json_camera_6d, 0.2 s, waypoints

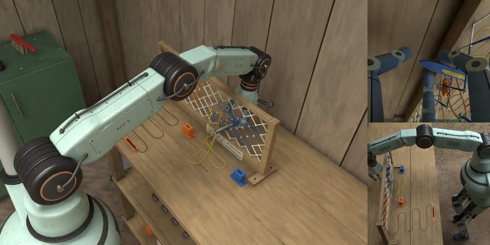R 205 -6 1227, -12 77 62, -87 22 -44, 41, tips 0 -36 147, 21 12 147, -21 12 147. Base. Camera 1742, -1 -74 -68
{"arm": {"position": [0.205, -0.006, 1.227], "rotation": [0.481, 0.592, -0.647, -0.869, 0.224, -0.441], "gripper": 0.041, "thumb": [0.000, -0.036, 0.147], "index": [0.021, 0.012, 0.147], "middle": [-0.021, 0.012, 0.147]}, "base": [0.000, 0.000, 0.000]}

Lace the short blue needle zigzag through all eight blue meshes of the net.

{"arm": {"position": [0.204, -0.005, 1.227], "rotation": [0.480, 0.592, -0.647, -0.870, 0.224, -0.440], "gripper": 0.040, "thumb": [0.000, -0.036, 0.147], "index": [0.021, 0.011, 0.147], "middle": [-0.022, 0.011, 0.147]}, "base": [0.000, 0.000, 0.000]}
